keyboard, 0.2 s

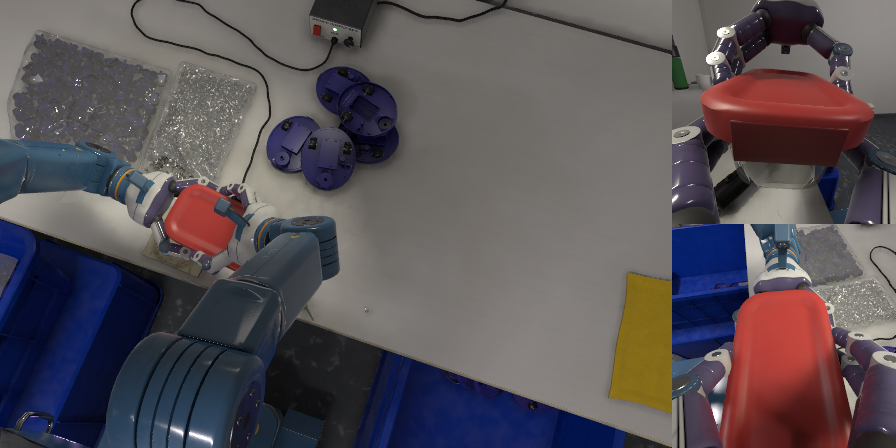R -186 882 282, -66 67 34, 45 -2 89, 90, tips 0 -55 145, 12 53 146, -12 50 147. L -199 918 288, 89 -1 -45, -45 2 -89, 83, tips 0 52 145, 12 -46 147, -12 -51 147. Camera 1062, 0 95 31, 100 0 0

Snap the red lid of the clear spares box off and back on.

R> x15 L> a4 w1 z10 thumb 0 4 0 index 0 -7 0 middle 0 -4 0
